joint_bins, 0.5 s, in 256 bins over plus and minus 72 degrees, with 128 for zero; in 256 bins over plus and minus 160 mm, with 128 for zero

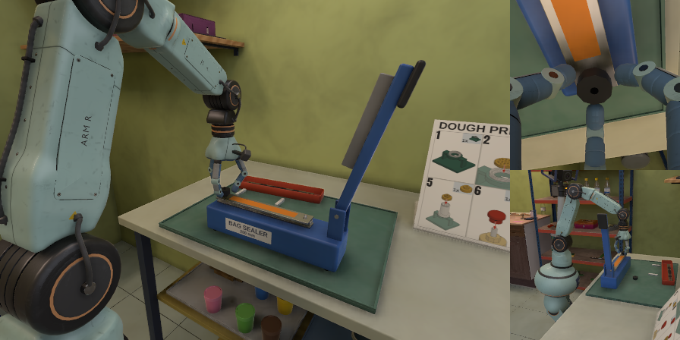R joints 15 7 108 2 59 -130, 408 -105 125, 0 0 -100, -41 91 0, 39, tips 0 -27 146, 24 14 146, -23 14 146. Torso joints 298. Base. Camera -266 -315 423, 93 17 -33, 19 -98 1

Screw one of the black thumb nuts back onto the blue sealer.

128 128 128 129 127 69 23 128 133 128 124 126 128 132 126 128 128 128 128 128
